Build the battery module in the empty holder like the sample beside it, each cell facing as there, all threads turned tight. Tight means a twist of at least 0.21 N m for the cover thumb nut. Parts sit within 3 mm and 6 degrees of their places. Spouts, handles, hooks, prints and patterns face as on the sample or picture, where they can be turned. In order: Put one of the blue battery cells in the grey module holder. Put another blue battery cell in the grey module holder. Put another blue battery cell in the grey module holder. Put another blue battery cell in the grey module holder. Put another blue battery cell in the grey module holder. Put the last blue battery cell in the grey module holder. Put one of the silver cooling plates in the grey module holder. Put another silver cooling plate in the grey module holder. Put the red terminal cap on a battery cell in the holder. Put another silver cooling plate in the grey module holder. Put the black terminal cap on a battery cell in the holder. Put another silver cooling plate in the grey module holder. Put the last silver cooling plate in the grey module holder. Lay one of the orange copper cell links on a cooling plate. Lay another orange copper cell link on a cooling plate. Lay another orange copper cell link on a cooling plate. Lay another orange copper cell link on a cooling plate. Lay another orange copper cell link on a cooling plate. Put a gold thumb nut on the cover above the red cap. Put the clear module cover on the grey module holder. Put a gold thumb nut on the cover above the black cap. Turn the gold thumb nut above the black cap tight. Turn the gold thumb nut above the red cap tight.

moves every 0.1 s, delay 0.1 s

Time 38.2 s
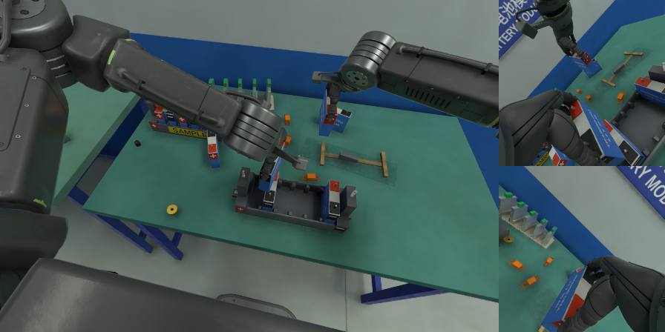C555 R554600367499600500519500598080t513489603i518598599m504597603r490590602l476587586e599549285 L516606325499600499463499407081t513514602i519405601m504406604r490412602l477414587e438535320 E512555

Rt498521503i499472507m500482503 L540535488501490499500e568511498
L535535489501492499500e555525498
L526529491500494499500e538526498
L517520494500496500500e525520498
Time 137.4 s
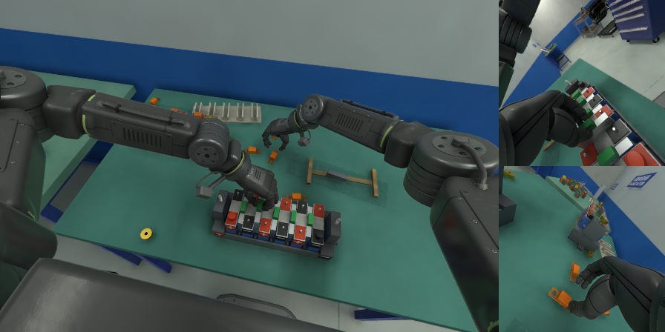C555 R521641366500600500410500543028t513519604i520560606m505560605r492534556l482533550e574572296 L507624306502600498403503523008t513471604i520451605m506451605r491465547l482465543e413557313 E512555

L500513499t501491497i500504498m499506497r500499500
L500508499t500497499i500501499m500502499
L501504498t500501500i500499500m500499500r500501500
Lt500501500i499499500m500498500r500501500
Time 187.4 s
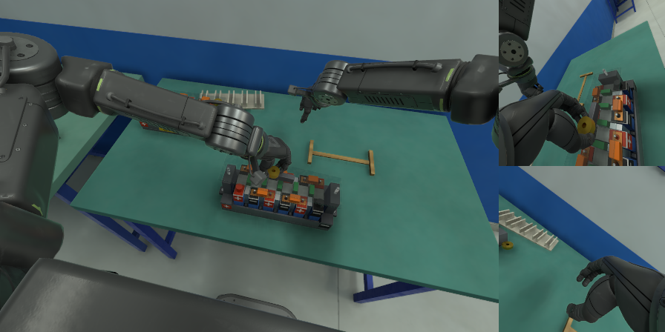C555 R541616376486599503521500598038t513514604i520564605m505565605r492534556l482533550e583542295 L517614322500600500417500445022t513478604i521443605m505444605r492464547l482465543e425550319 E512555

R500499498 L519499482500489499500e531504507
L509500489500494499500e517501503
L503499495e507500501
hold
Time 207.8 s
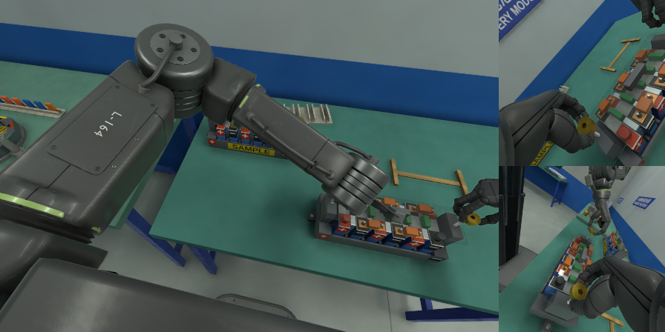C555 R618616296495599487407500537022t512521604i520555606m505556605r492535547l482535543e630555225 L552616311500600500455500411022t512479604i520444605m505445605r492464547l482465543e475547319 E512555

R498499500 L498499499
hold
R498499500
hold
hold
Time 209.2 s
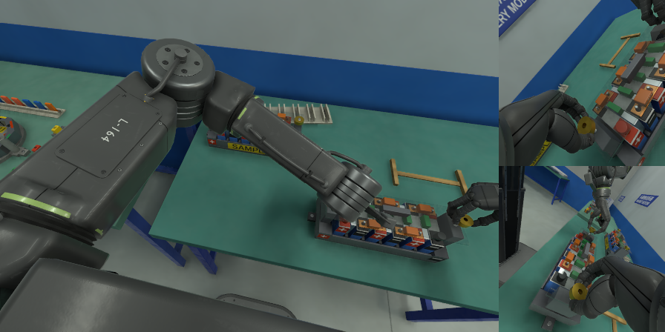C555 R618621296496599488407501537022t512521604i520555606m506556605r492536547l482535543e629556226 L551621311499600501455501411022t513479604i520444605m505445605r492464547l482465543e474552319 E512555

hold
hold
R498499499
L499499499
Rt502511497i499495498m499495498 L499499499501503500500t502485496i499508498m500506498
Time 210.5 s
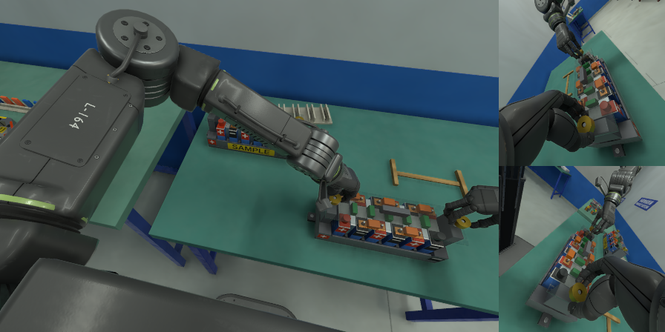C555 R618622296499600498407500537032t512516604i520561605m506561605r492535547l482535543e629555222 L550622311498600502400498491022t513477604i520442605m505444606r492464547l482465543e462545322 E512555

Rt500503500i500498500m500498500r500499506l500499506 L499499500500545499500t501493498i499508498m500506498e491541503
R498499499t500501500 L498499499499548500500t500492498m500505498
Rt501513497i499494499m500495499r499500500l500501500 L498500499499555501500
Rt503526491i498488497m499489496r500500498l501500498 L498499498498548500500t500496499i499504499m500502499
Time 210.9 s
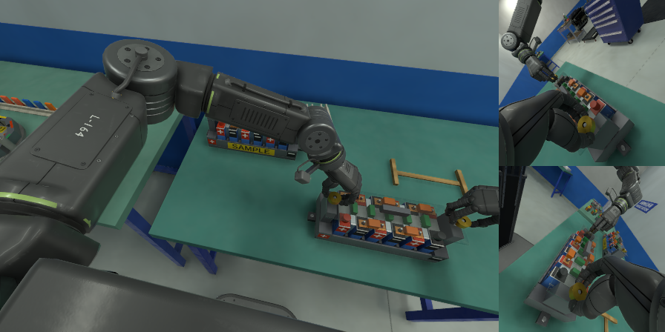C555 R618622296500600500407500536025t513520604i520558605m505558605r492534555l482533550e629555221 L551622311498600502411498545022t513478604i520442605m505444606r492464547l482465543e460554323 E512555

R498499499500501500500t503531487i498485495m499486494l501500498 L498499498497530499500t500501500i500501500m500501500
R498499499500514500500t503528489i498487496m500488495r500500498l501500498 L498499499498512498500t500501500i500499500m500499500
R498499500500535500500t502526490m500487495r500500498l500500498 Lt500502500i500498500m500498500
R498499500500552500500t502524491i499488496m500489496r500500498l500500498 L499499498t500502500i500498500m500497500
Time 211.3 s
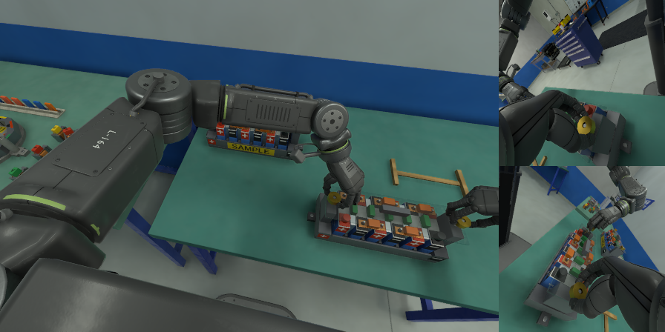C555 R618622296500600500410500544021t513523604i520556605m505557604r492534552l483533548e629555220 L551622311500600500432500573025t513480604i520441605m505443606r492464547l482465543e464563321 E512555

R499499499500561500500t501521493i499490497m500491497r500500498l500500498 L501499496t500503500i500497500m500497500
R499499499500561500500t501518494i499492498m500492498r500500498 L506499497500497500500t500504500i500496500m501494500r500500501l500500502
R499499499501558500500t501516495i498493498m500493498r500500498l500500498 L511499501500492500500i500498500m501495500r500502505l500502504
R498500500501555500500t502513497i499494499m499493498r500501498 L516499502500488500500m500497500r500501504l501503504
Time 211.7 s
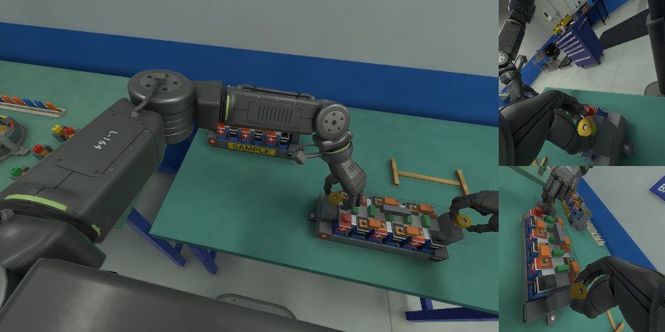C555 R619622296500600499461501592021t512523604i520556605m506557605r492533550l482533545e628553208 L553622310500600500430500572034t513484605i520437605m505438606r492464548l482465544e466564321 E512555

R498500500501554500500t502512497l500501498 L517499500500486500500t499500500r500502506l501502504
R499500500501555500500i499494499 L517499497500486500500m500501500l500500502
R500499500501558500500t503512497i499495499m500494498r500501499 L514499491500485500500l500500502
R500499500501559499500t502509498i499496499m500495499 L509499487501484499500t501496500r500500502e504485501
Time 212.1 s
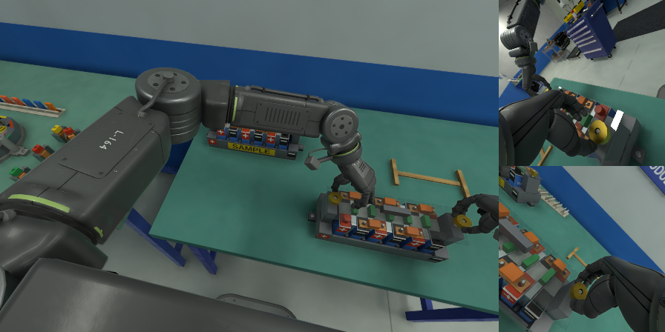C555 R618622296499600499524501597022t512522604i520556605m505557605r492534548l482534543e627552204 L558621310500600500420500560039t511488605i520437605m505437606r492466554l482467548e469562320 E512555

R500499500501544499500t500503500i500498500m500498500 L503499484501484499500t502494500l500500501
Rt499500500i500501500m500501500r500499501 L497499484500484500500t505494500l500500501
R500499499500508499500t500499500m500502500 L490499487500483500500t508495500
Ri500503500m500503500 L484500491500483500500t509500500
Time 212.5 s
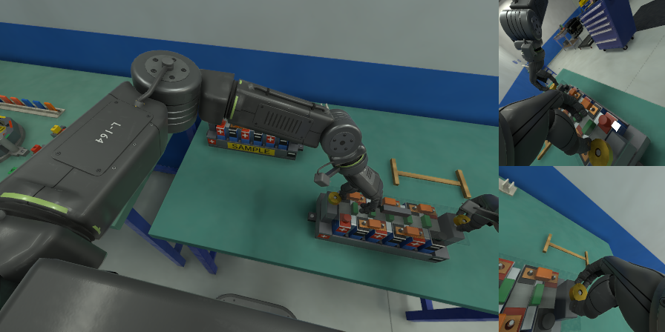C555 R618621296499600501565500576025t511520605i520557605m505558605r492534548l482534543e628553210 L560621306500600500410500543030t507480604i520437605m505437606r492466555l482467550e469557321 E512555

R500499500t500499500i500503500m500503500 L480500498500483499500t509504501
R501498503t500495500i500505500m500505500l500499501 L480501506499483499500t506508501
R498498510500495500500m500503500r500500502l500499503 L484500514499483500500t503510501
R495499516500489500500t501496499r499501504 L489501519500484500500t499510501
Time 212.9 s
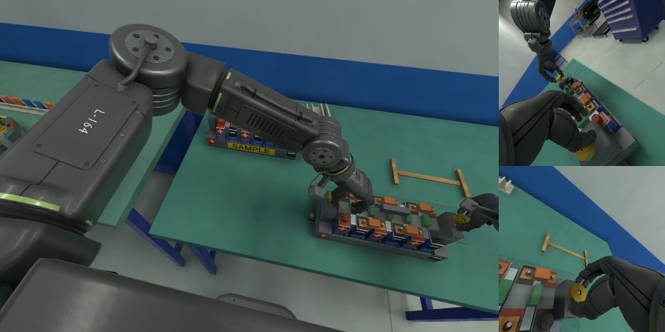C555 R619621297500600500566500575032t511517605i521561605m505562605r492534549l482534544e628554211 L555621306501600500403500524029t519478604i520437605m505437606r492466556l482467550e465549323 E512555

R496499519500485500500t501499500r500500504l500499505 L497500521500484500500t496508501
R500499519500484500500 L503500520500484500500t495504501
R506499516500484500500t501504500i499500500r500500502 L510499515500483500500t495501500e507505499
R510499512500484500500t500505500r500500502 L514499511500483500500t496499500e509509499
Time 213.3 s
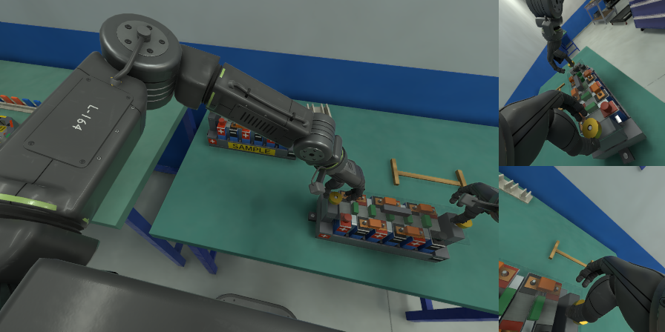C555 R618621304500600500552500585039t514511605i521563605m505563605r492534553l482532549e629554214 L554621313500600500400500504040t515489605i520437605m505437606r492466556l482467550e464546322 E512555

R513499505501484499500t498507499l501500501 L516499503500484500500t497497500
R514500498501483500500t496507499r500500502 L516500497501484500500t499496500
R513501490501483500500t493504499 L513500490501484500500t501495500
R509500484500483500500t492500500 L508500485501483500500t502496500
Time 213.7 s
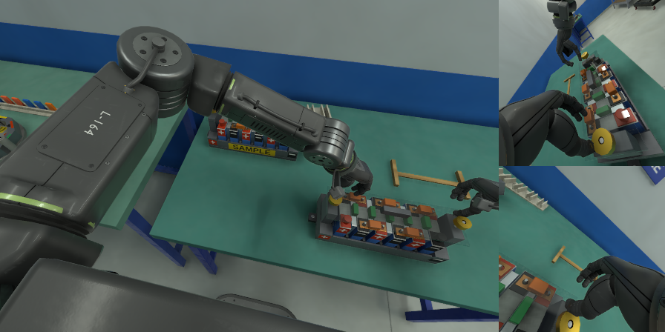C555 R623622305500600500534500594030t518520604i520563605m505563605r492534555l482532550e629554213 L560622315500600500401500484038t509488605i520437605m505437606r492466556l482467550e468549321 E512555

R502500480500484499500t492496500 L500499482500483500500t505496500
R494500479500484500500t494493501e496499483 L493499482500483499500t509498500
R485499482500484500500t497491501e497500487 L484499486500484499500t510503501
R480498488500483500500t500492501e498501492 L479500492500484499500t508507501
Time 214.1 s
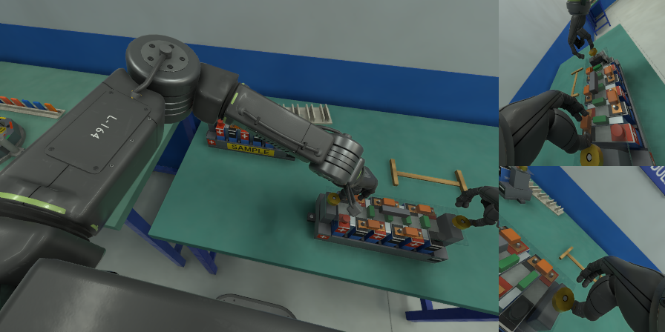C555 R622622300500600500515500599031t509519604i520563605m505563605r492534556l482532550e627552207 L560622310500600500406500465027t511477603i520437605m505437606r492466556l482467550e468551321 E512555

R477498497500483500500t503497501e500500501 L477501502500484500500t504509501
R478500503500484500500t504500500e501501507 L479501509500484500500t500510501
R481501510500484500500t504502500e503502513 L485501515500485500500t498507501
R486500514500484500500t503504500 L491500518500486501500t496504500
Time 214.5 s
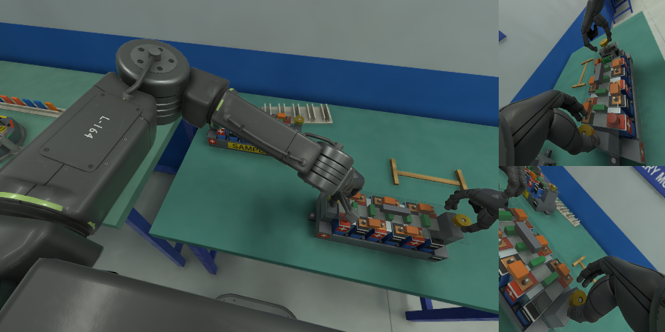C555 R616621299500600500495500600038t511512605i520563605m505563605r492534556l482532550e628552206 L553622311501600500415501447037t519487604i520437605m505437606r492466556l482467550e465553322 E512555

R492500516500483500500t502505500 L498500519500487501500t496501500
R499499516500483500500t501507500 L504500518500488500500t496498500
R506500513500484500500t499508499 L510500513500488500500t497495500
R512500509500484500500t496508499 L514499508501488500500t498493500e521502495
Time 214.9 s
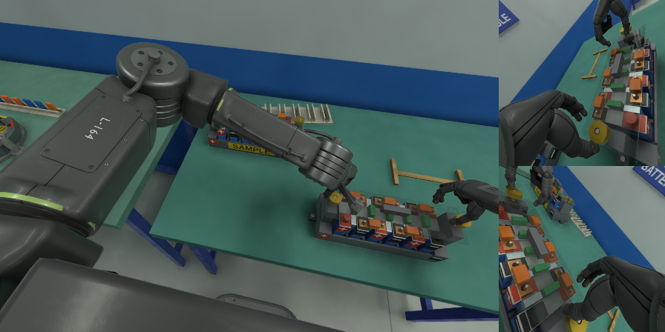C555 R614622305500600500475500597037t518513605i520563605m505563605r492534556l482532550e629554212 L553622318500600500424500435042t512492605i520437605m505437606r492466556l482467550e465555322 E512555

R515500502500484500500t493505499 L516499500501488500500t500491500e524500494
R516500494501483500500t492500500 L516499492501488500500t503491500
R512500486501483501500t493496500 L511500485500488500500t506493500
R507500481501483500500t494493501 L504500480500488500500t508497500e513512495
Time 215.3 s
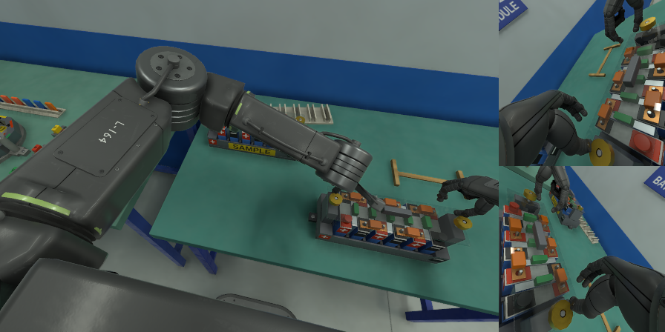C555 R618622305500600500457500590026t513524603i520563605m505563605r492534556l482532550e629554214 L558622318500600500435500424032t507482604i520437605m505437606r492466556l482467550e472555320 E512555

R499499478500484500500t497491501 L495500479500488500500t508502500
R492499478500484500500t500490501 L487500482500488499500t506506501
R484499483500485500500t502494501 L480500489500488500500t503508501e500499500
R480499488499486500500t504496501 L477500496500488500500t500510501e497488502
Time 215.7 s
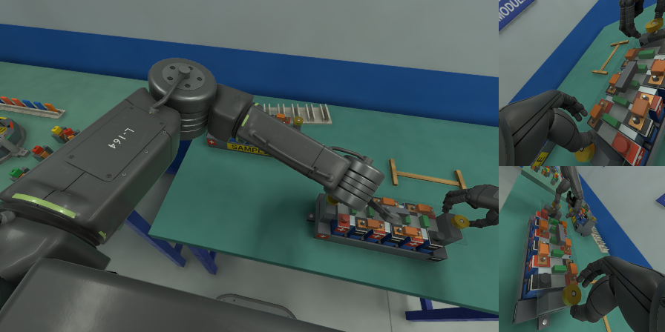C555 R618622299500600501440499580036t508514604i520563605m505563605r492534556l482532550e628554212 L556622313500600500446500416028t517477603i520437605m505437606r492466556l482467550e474559319 E512555

R479499497499488500500t504499501 L479500505t496509501e497481502
R479499503499488500500 L482500512t494508501e495478503
R484499510500488500500t503503500 L489500517500499500500t493503501e495484502
R489500514500488500500t501506500 L497500520t492499500e497492501
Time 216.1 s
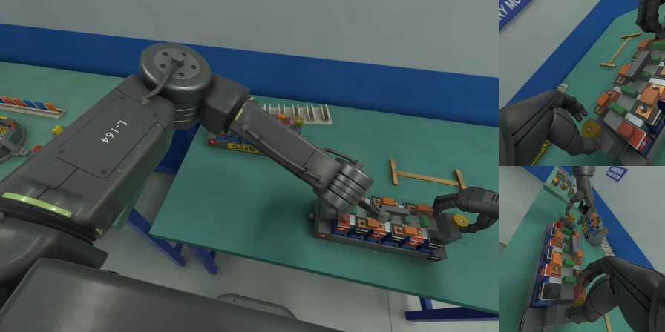C555 R611623298500600500428500570042t513509605i520563605m505563605r492534556l482532550e629554214 L550623315500600500454500411041t517491605i520437605m505437606r492466556l482467550e473554321 E512555

R497499517500488500500t500508499 L507499518t494496500e504498499
R504499516500488500500t496509499 L514499513t497494499
R512499512501488500500t493507499 L518499504t500494499e513508495
R517500505501488500500t491502500 L519500496t503494500e514516495
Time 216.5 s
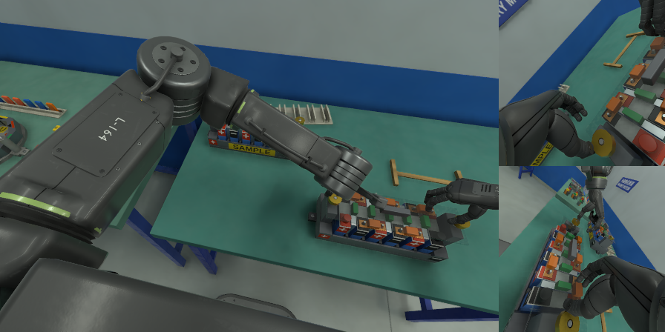C555 R611622303500600500419500558031t520519604i520563605m505563605r492534556l482532550e630556220 L553623320500600500454500411040t507489604i520437605m505437606r492466556l482467550e474552320 E512555

R518501496501488500500t491497500 L516500487t506494500e512521495
R516501488500488500500t493494500 L510500480t509497501e510512496
R511500482500488500500t496491501 L501500477t509501501e508502497
R505499478500488500500t499490501 L492500477t508506501e503498499
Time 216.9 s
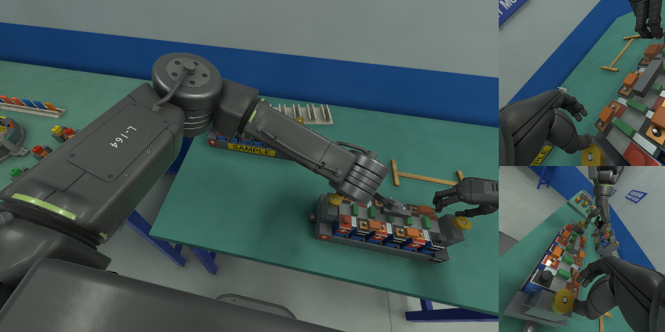C555 R616622301500600500411499546029t508522603i520563605m505563605r492534556l482532550e630556222 L558622316500600500454500411026t510475603i520437605m505437606r492466556l482467550e477556318 E512555

R499498483t502493501 L483500484t505510502
Rt504496501 L478500492t501512501e490493504
R497499498499499499500t504500500e501499503 L482500498t498510501
Rt503502500e501498503 L490500501t496506500
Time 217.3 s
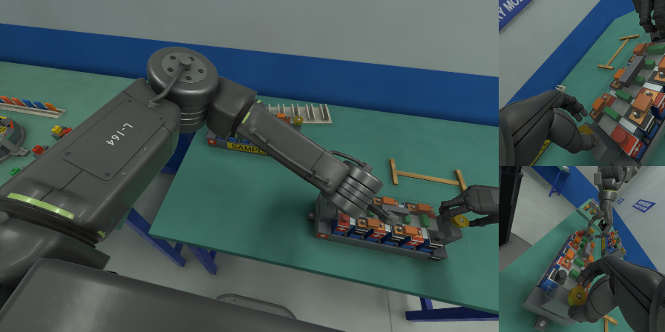C555 R617622297499600501407499538038t510512605i520563605m505563605r492534556l482532550e629555222 L553622312501600500454500411036t519485605i520437605m505437606r492466556l482467550e475554320 E512555

Rt503504500 Lt495502500
Lt497498500
Rt502505500 Lt498496500
hold
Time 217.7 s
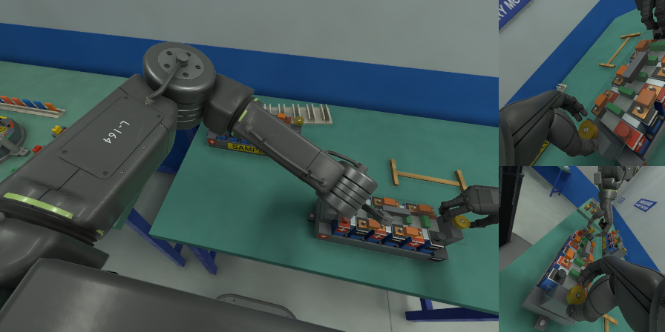C555 R617622297500600500407500538037t512513605i520563605m505563605r492534556l482532550e629555222 L552623312500600500454500411039t514488605i520437605m505437606r492466556l482467550e474553319 E512555

Rt501504500 Lt499496500
R496499497t501505500 L496499502
R491499492e500501499 L493499508t499496499e497489501
R485499491t502506499 L491498514e496485501
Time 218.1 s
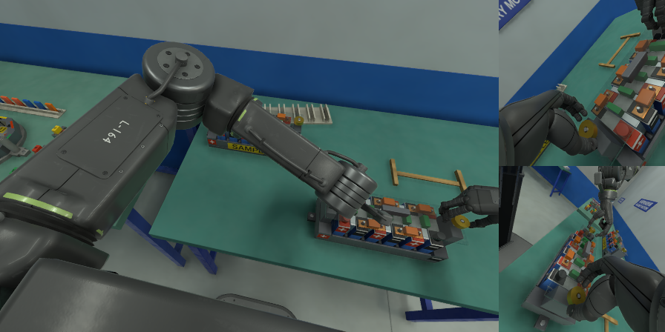C555 R617622297500600500407500538037t511513605i520563605m505563605r492534556l482532550e629555222 L551623312500600500454500411037t514487605i520437605m505437606r492466556l482467550e474553320 E512555

R480499494 L494498519t498494499e496486501
R479499502t503507499 L501499519
R482499510t501508499 L510499516t499491499
R488499516 L516500510t502490499e510512498
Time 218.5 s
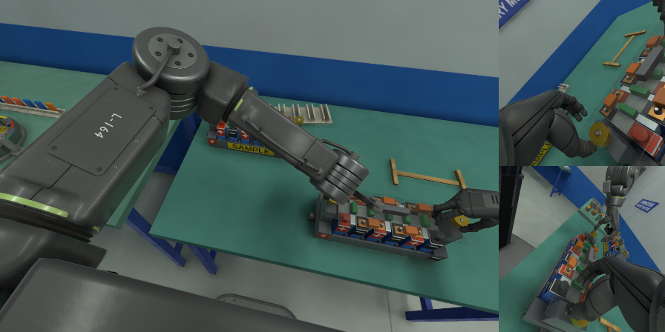C555 R611622296500600500407500538035t516516604i520563605m505563605r492534556l482532550e630555220 L551622319500600500454500411039t510488604i520437605m505437606r492466556l482467550e473549321 E512555

R497500519t497504499 L519500501t504491500e512521496
R506500517t495501500 L518500492t505494500e510525496
R513500513t494498500 L513500483t506498500e512520495
R517499506501500500500t494495501 L505500480t506502501e510506496
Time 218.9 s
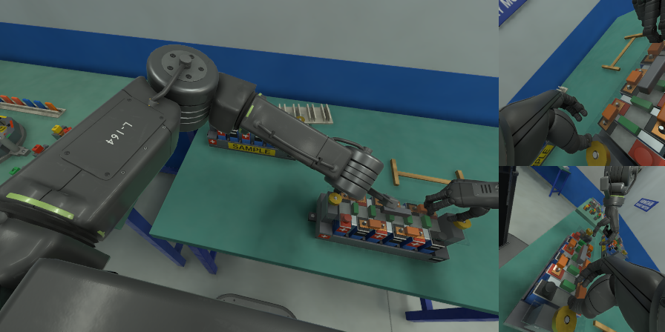C555 R611622301500600499407500538026t516524603i520563605m505563605r492534556l482532550e630556224 L557622319500600500454500411027t510477603i520437605m505437606r492466556l482467550e476554319 E512555

R518500497t495492501 L496500478t505506501e505501498
R516500488t496490501 L488500482t503509502e498497501
R510500481t499488501 L481500488t501511502e489501504
R501500479t502489501 L480500494t497512502e489499504
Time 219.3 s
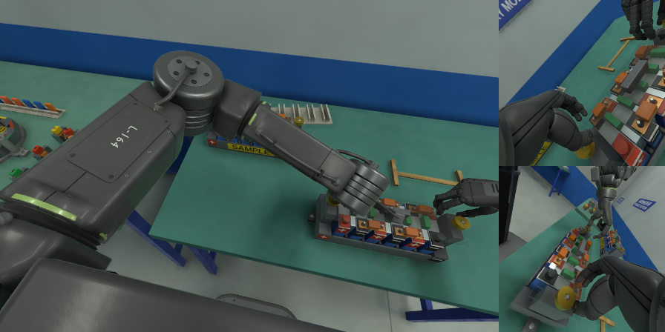C555 R616622300500600500407500538030t508520603i520563605m505563605r492534556l482532550e629556225 L556622313500600500454500411027t518476604i520437605m505437606r492466556l482467550e477555318 E512555

R492499480t504492501 L485500498t495511501e491501503
R485499486t504498501 L491500500t493508500e497499501
R481499494t504502501 Lt493503500
R481500502t502504500 Lt497498500
